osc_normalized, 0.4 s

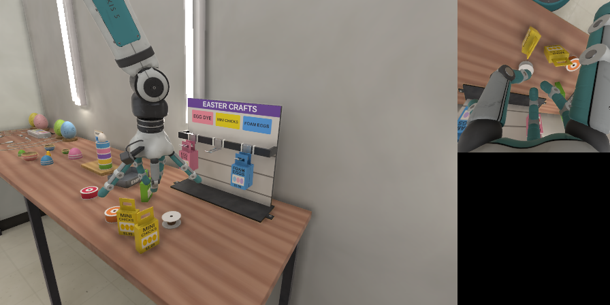R 456 37 170, 6 15 -99, 40 90 16, 26, tips 0 -21 146, 112 -37 129, 12 17 147, -12 17 147, -112 -37 130. Base. Camera 176 -453 422, 73 61 -29, 65 -76 4

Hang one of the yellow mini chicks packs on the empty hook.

[-0.187, -0.133, -0.141, 0.016, -0.019, 0.275, 0.68, 0.000, 0.000, 0.000, 0.000, 0.000, 0.000, 0.000, 0.000, 0.000, 0.000, 0.000, 0.000, 0.000, 0.000, 0.000, 0.000, 0.000, 0.000]
